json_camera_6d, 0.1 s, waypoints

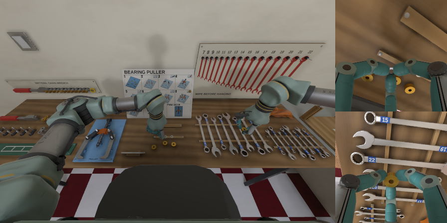R 383 89 557, 0 69 73, 40 -67 63, 19, tips 0 -17 146, 14 9 146, -16 9 146. L -50 119 607, 0 69 73, 49 -64 60, 9, tips 0 12 132, 10 -6 133, -12 -7 133. Base. Head 0 46. Camera 567, 0 -69 -73
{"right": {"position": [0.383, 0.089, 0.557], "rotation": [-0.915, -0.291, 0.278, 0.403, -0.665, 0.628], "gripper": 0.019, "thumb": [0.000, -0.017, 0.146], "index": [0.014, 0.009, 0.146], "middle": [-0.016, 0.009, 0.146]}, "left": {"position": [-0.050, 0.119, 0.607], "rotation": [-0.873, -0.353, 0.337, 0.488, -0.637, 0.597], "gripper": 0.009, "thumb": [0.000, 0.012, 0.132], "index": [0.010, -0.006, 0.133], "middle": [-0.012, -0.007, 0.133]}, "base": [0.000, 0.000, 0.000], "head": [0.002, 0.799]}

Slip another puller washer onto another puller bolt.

{"right": {"position": [0.383, 0.089, 0.557], "rotation": [-0.914, -0.295, 0.278, 0.406, -0.669, 0.623], "gripper": 0.004, "thumb": [-0.001, -0.007, 0.141], "index": [0.002, 0.001, 0.140], "middle": [0.000, 0.001, 0.138]}, "left": {"position": [-0.124, 0.095, 0.572], "rotation": [-0.935, -0.256, 0.244, 0.354, -0.682, 0.640], "gripper": 0.000, "thumb": [0.000, 0.010, 0.131], "index": [0.008, -0.005, 0.131], "middle": [-0.007, -0.004, 0.131]}, "base": [0.000, 0.000, 0.000], "head": [0.008, 0.800]}
